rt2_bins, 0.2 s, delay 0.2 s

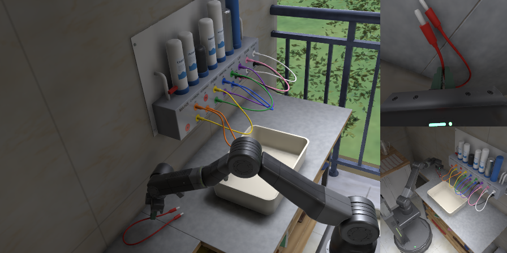R 778 228 851, 26 22 -94, -65 76 0, 5. Base. Camera -32 890 1992, 52 -63 -58, -82 -55 -13

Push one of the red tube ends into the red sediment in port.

0 133 126 117 127 128 144 255 128 128 128
